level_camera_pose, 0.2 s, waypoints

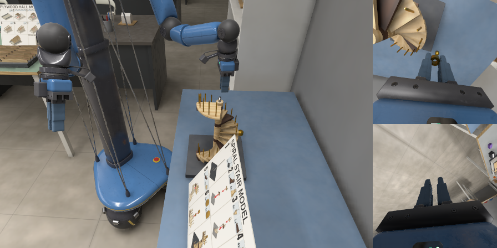R -352 425 514, -8 87 -49, 73 -28 -62, 16. L 142 530 871, 1 100 -1, -4 1 100, 20. Base. Camera 1544, -1 64 77, 100 2 0
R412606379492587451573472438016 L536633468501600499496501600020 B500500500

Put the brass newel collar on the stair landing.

R412606379492587451573471438016 L533625455500600500493500600000 B501500500
